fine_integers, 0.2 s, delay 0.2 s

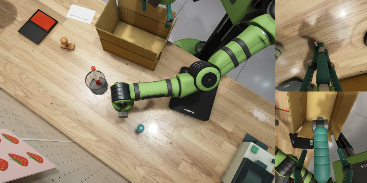R 410 52 280, 0 0 -100, 0 -100 0, 102. L 625 273 12, 0 1 -100, 68 -73 0, 13. Camera 633 440 897, -9 -23 -97, -95 32 1
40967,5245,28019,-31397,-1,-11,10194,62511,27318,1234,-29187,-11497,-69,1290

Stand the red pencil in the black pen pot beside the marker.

40980,5254,28019,-31399,0,-11,10197,63728,26055,6086,-30059,-10055,-3100,807
